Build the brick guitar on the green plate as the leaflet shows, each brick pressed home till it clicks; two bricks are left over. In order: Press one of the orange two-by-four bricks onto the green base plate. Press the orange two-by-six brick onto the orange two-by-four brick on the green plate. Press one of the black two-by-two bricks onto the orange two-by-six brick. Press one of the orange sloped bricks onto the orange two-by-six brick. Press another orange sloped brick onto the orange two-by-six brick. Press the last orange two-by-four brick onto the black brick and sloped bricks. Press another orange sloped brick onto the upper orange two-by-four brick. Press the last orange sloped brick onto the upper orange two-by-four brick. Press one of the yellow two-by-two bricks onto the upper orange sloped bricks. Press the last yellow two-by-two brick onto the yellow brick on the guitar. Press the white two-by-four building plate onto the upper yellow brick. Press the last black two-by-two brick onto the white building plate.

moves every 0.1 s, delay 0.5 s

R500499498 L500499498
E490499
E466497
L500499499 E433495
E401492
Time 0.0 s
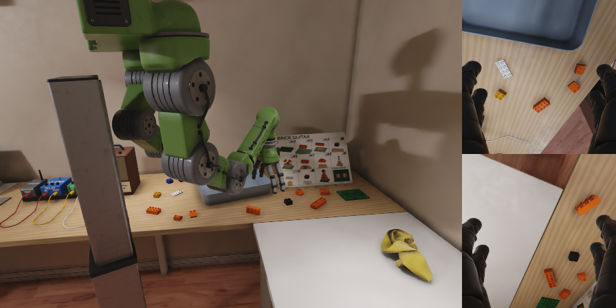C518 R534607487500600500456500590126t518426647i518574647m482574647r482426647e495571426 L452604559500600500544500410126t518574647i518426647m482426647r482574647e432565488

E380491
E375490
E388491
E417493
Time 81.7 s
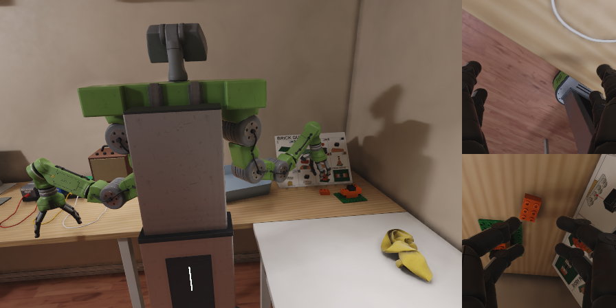C518 R614635564526596506475501597040t519472647i518528647m482528647r482473647e545605513 L316647484500600500582500558126t518574647i518426647m482426647r482574647e389607475

R433496512499492503500
R436494520499492502500
R439492526499491502500
R439492527499490502500
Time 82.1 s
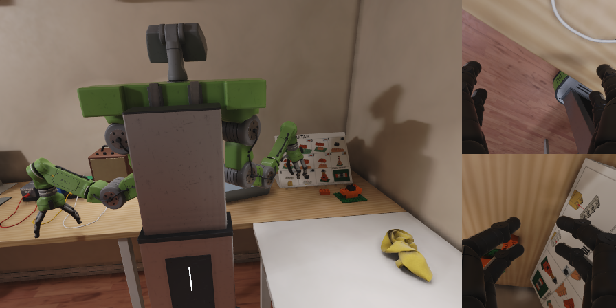C518 R582635569524597508465501594040t519472647i518528647m482528647r482473647e530610509 L316647484500600500582500558126t518574647i518426647m482426647r482574647e389607475

R437494524499490502500
R434497518500490502500
R433499512500491502500
R432499506500491502500
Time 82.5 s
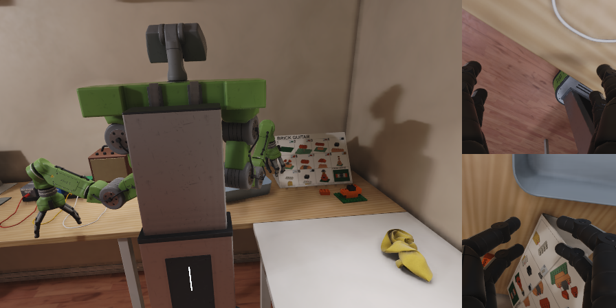C518 R554633577521597510454501589040t519472647i518528647m482528647r482473647e519610506 L316647484500600500582500558126t518574647i518426647m482426647r482574647e389607475

R432499501499490502500
R433500493499490502500
R434500486500490502500
R436500479499490502500
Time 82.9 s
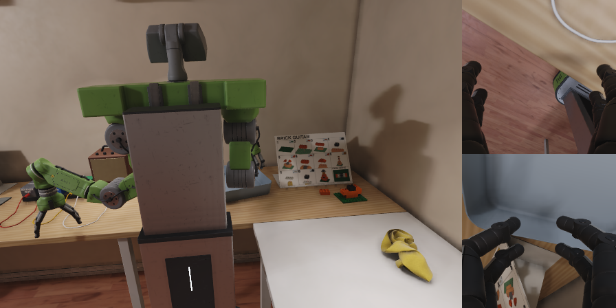C518 R527631587518598511442501581040t519472647i518528647m482528647r482473647e512606511 L316647484500600500582500558126t518574647i518426647m482426647r482574647e389607475

R437499474499491502500
R438500471499491502500
R439501470499490502500
R441502467499490502500
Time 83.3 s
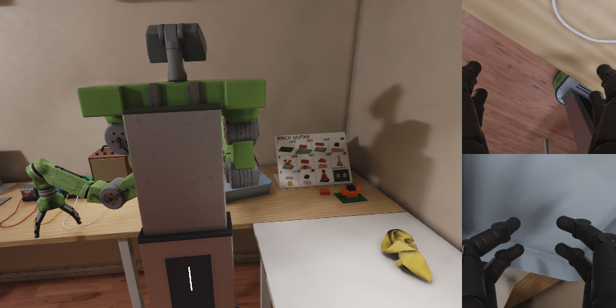C518 R498631587515598513431501573040t519472647i518528647m482528647r482473647e503605512 L316647484500600500582500558126t518574647i518426647m482426647r482574647e389607475

R445505462498490502500
R451509455498490502500
R458513449499490502500
R466516443499490502500
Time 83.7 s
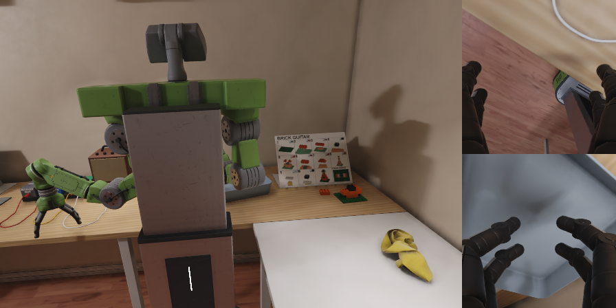C518 R474631578513598514423501564040t519472647i518528647m482528647r482473647e496603507 L316647484500600500582500558126t518574647i518426647m482426647r482574647e389607475

R473517440498490501500
R481518437498490501500
R488518435498491501500
R493517436498491501500
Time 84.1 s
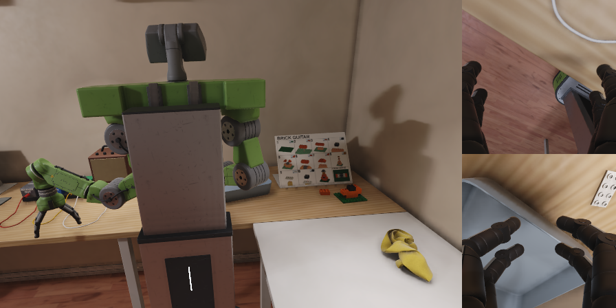C518 R448634560509599514414501551040t519472647i518528647m482528647r482473647e490603501 L316647484500600500582500558126t518574647i518426647m482426647r482574647e389607475

R496515440498491501500
R497511452498492501500
R498508466498494500500
R499504482
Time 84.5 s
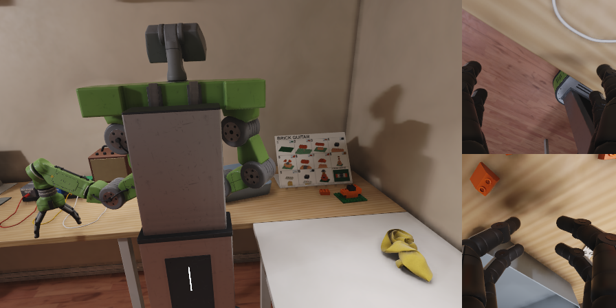C518 R436641535506599514407500538040t519472647i518528647m482528647r482473647e492609491 L316647484500600500582500558126t518574647i518426647m482426647r482574647e389607475

R500501494
hold
hold
hold
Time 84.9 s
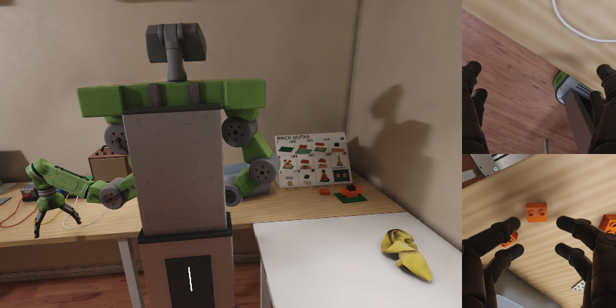C518 R433646513503599513403499526040t519472647i518528647m482528647r482473647e499613483 L316647484500600500582500558126t518574647i518426647m482426647r482574647e389607475

hold
R502500500
R502501500
hold
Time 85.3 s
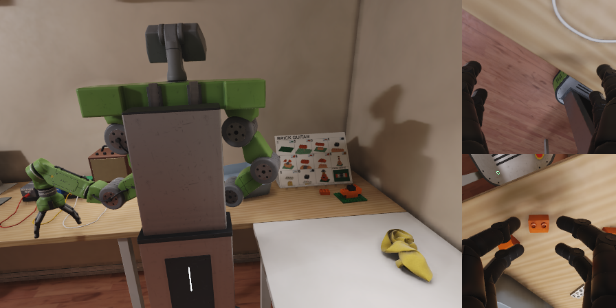C518 R433647510503599512403500525040t519472647i518528647m482528647r482473647e500614483 L316647484500600500582500558126t518574647i518426647m482426647r482574647e389607475

hold
hold
R503504510
R504509519e500503502
R504515518e502504501
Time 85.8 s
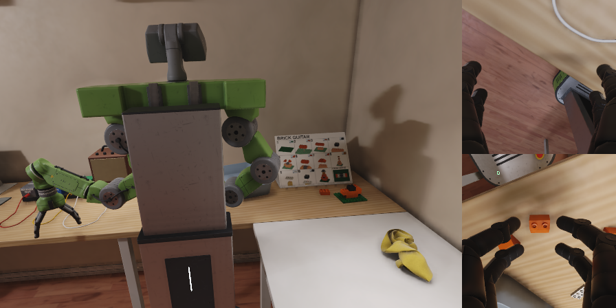C518 R433648510503599512403500525040t519472647i518528647m482528647r482473647e500614483 L316647484500600500582500558126t518574647i518426647m482426647r482574647e389607475

R503518512e503505500
R502518506500501501500
R501514501t500503500i500497500m500497500r500503500
R501509499t500509500i500492500m500492500r500508500
R501504499t500512500i500488500m500488500r500512500
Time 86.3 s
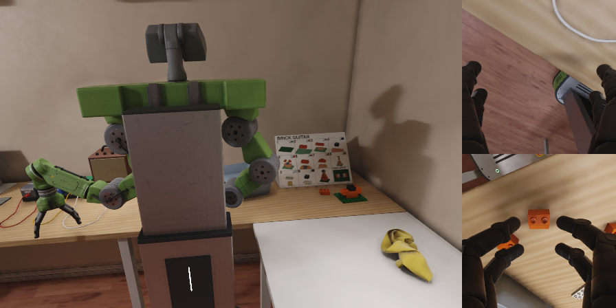C518 R434649514503599512403500525040t519472647i518528647m482528647r482473647e500615483 L316647484500600500582500558126t518574647i518426647m482426647r482574647e389607475

Rt500504500i500497500m500497500r500502500
R501500500t500510496i500485495m500486495r500514495
Rt500523488i500467483m500471484r500529484
Rt500534481i500453470m500458472r500543472
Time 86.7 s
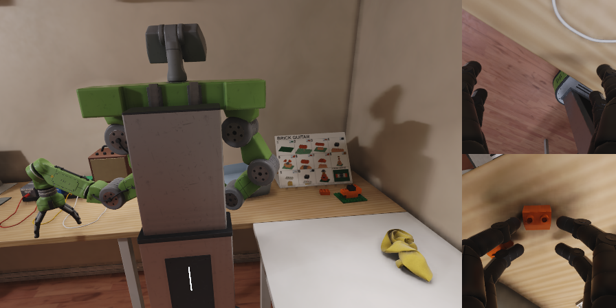C518 R435657517503599511403500526039t519472647i518528647m482528647r482473647e501618483 L316647484500600500582500558126t518574647i518426647m482426647r482574647e389607475

Rm500468478r500532478
Rt500534481i500451469m500471481r500529481
hold
hold
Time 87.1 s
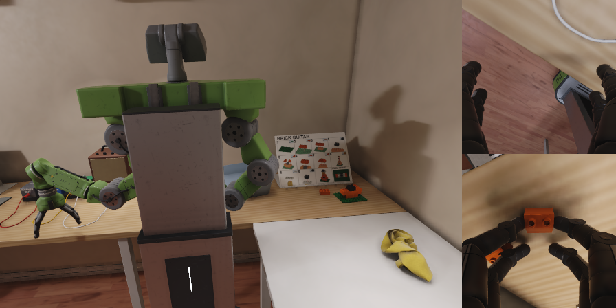C518 R435658517503599512403500526029t519478647i518523647m482519647r482481647e501618483 L316647484500600500582500558126t518574647i518426647m482426647r482574647e389607475

R501486501500499500500
R502472507
R505468526500498500500
R507471546500496500500
R508474558500495500500
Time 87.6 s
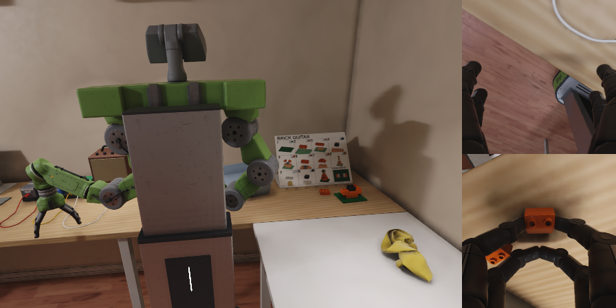C518 R435658517503599512403500526024t519481646i518522646m482505640r482495640e501619483 L316647484500600500582500558126t518574647i518426647m482426647r482574647e389607475

R510476562500495499500
R513478562501496499500
R517479561501496500500
R525482558
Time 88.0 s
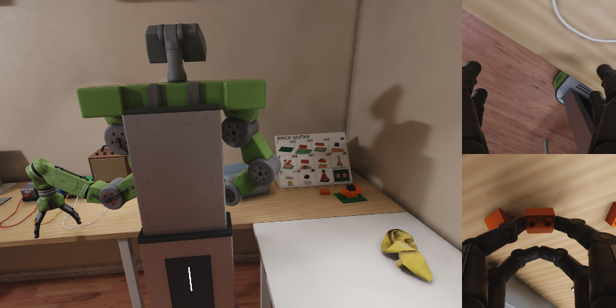C518 R435649522502599512403499524024t519481646i518522646m482505640r482495640e500613484 L316647484500600500582500558126t518574647i518426647m482426647r482574647e389607475

R533484555
R542487550
R549489544502502500500
R555493536501504500500
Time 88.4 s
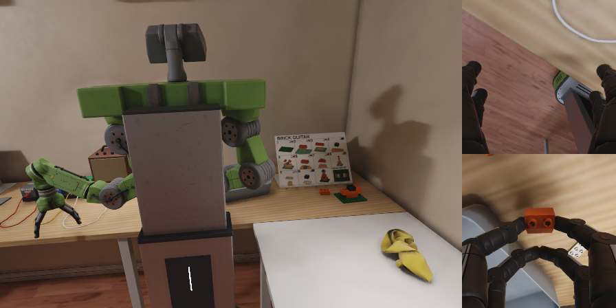C518 R441638551502599511401500517024t519481646i518521646m482505640r482495640e493605494 L316647484500600500582500558126t518574647i518426647m482426647r482574647e389607475

R559496531501505499500
R562498526501506499500
R564499523501505500500
R565500518501504500500
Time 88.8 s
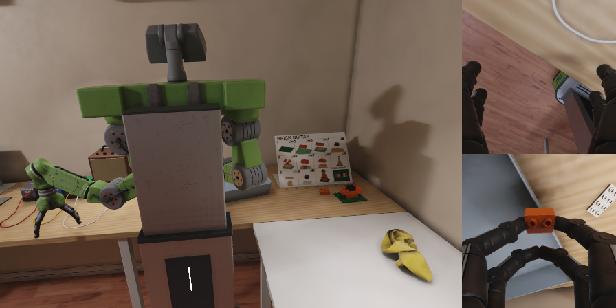C518 R456632573501599511401500515024t519481646i518521646m482505640r482495640e492600505 L316647484500600500582500558126t518574647i518426647m482426647r482574647e389607475

R566500514500503499500
R566500509
R567500505
R567502499501499499500e520492495 Le500501500
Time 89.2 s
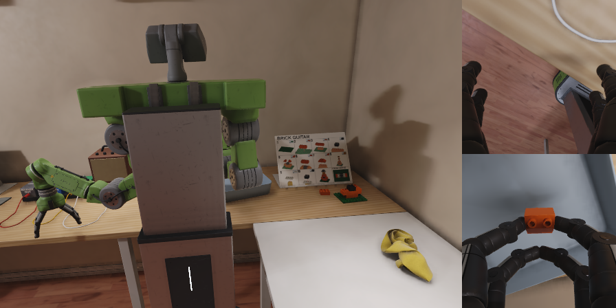C518 R481630586502599511403499523024t519481646i518521646m482505640r482495640e499598510 L316647484500600500582500558126t518574647i518426647m482426647r482574647e389607475

R567502494501498499500
R566502490501497499500
R566503487500495499500
R565503485500492499500
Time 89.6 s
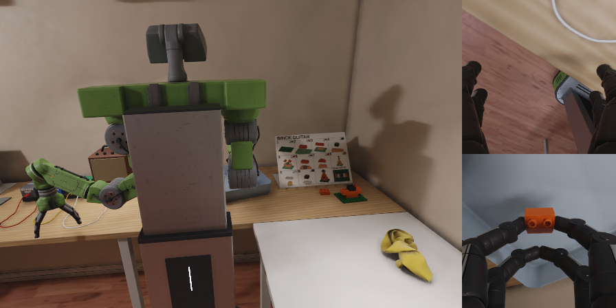C518 R509630591502599511403499526024t519481646i518521646m482505640r482495640e507598513 L316647484500600500582500558126t518574647i518426647m482426647r482574647e389607475

R565503483500489499500
R565503481500484499500
R564502480500480499500
R564502478500475499500
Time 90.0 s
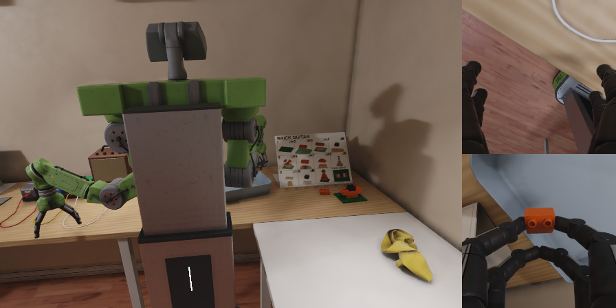C518 R538631588502599512402499522024t519481646i518521646m482505640r482495640e516596511 L316647484500600500582500558126t518574647i518426647m482426647r482574647e389607475

R564502477500471499500
R563502475500466499500
R562502474500461499500
R560502473501456499500
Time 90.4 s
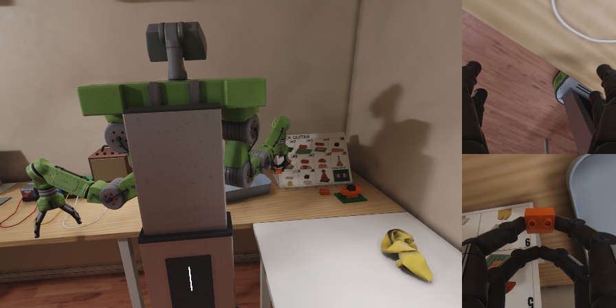C518 R562632581500599512400499506024t519481646i518521646m482505640r482495640e526594510 L316647484500600500582500558126t518574647i518426647m482426647r482574647e389607475

R560501471501453499500e542485504
R559501471500451499500t499533482i501451468r500529480e544491505 Le500501500
R559501471500450498500
R558501472501451498500
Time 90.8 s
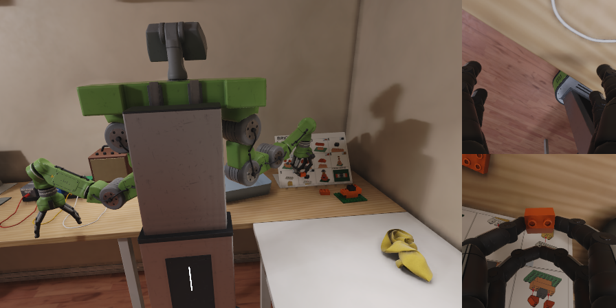C518 R592634570494599510409499458024t519481646i518521646m482505640r482495640e539588511 L316647484500600500582500558126t518574647i518426647m482426647r482574647e389607475

R552502474501455499500
R535508482500469499500
R518514491500483498500
R506511497
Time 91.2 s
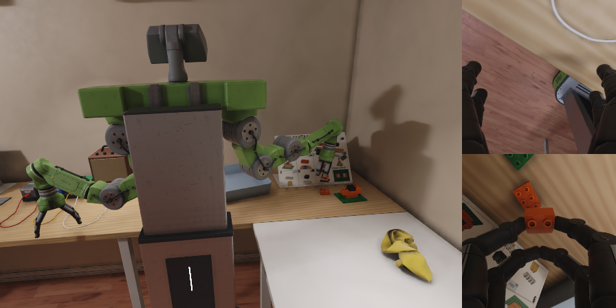C518 R614635559488599505450499414024t519481646i518521646m482505640r482496640e558581513 L316647484500600500582500558126t518574647i518426647m482426647r482574647e389608475

R501503500501498498500
hold
hold
hold
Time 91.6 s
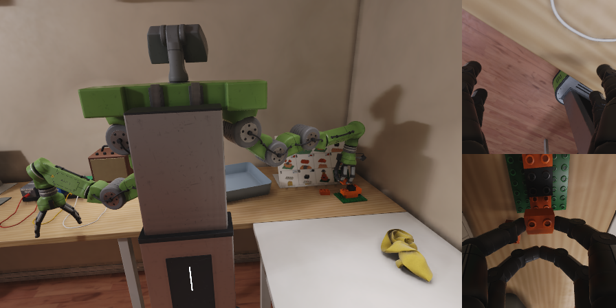C518 R636638547486599498511499401024t518481646i518521646m482505640r482496640e575569514 L316647484500600500582500558126t518574647i518426647m482426647r482574647e389607475

hold
hold
R498498499
hold
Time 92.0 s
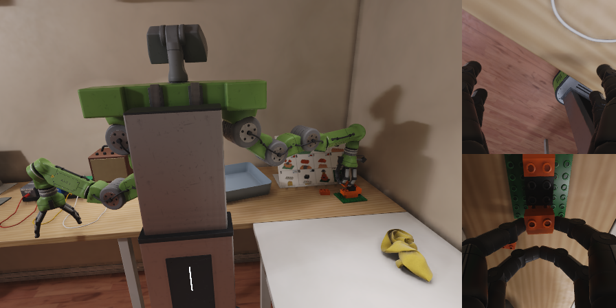C518 R637640547488599498515500401024t518481646i518521646m482505640r482496640e575571514 L316647484500600500582500558126t518574647i518426647m482426647r482574647e389607475

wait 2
R499502499499502499500
R499505499498503499500e498508501
R499506500e499511501 Le500500500
R499506500500501500500
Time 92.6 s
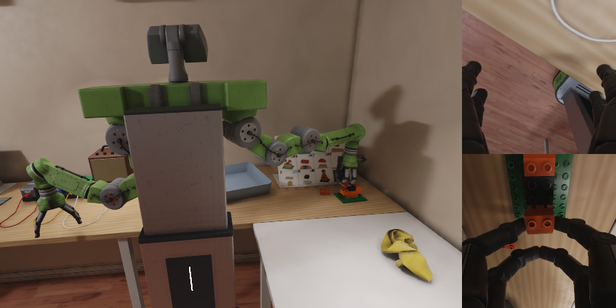C518 R637640547488599498515500401024t518481646i518521646m482505640r482496640e575571514 L316647484500600500582500558126t518574647i518426647m482426647r482574647e389607475

R499506499
R500506498
R500504499
R500502499
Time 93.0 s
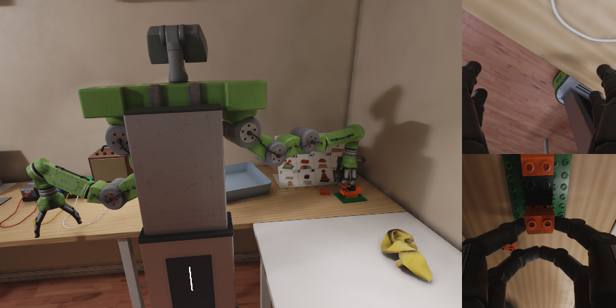C518 R636641547489599497513498401024t518481646i518521646m482505640r482496640e575572514 L316647484500600500582500558126t518574647i518426647m482426647r482574647e389608475

R500502499
hold
R499500499
R499500499t501533483i499451468
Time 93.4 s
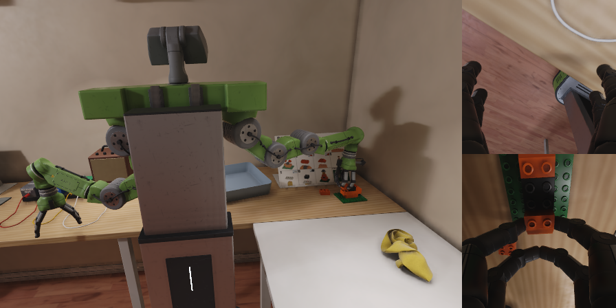C518 R636645547489599497512498401024t518481646i518521646m482505640r482496640e575575514 L316647484500600500582500558126t518574647i518426647m482426647r482574647e389607475

R499502499i499451468
R499503499i499451468
R499505499i498451468
R499507499i498451468
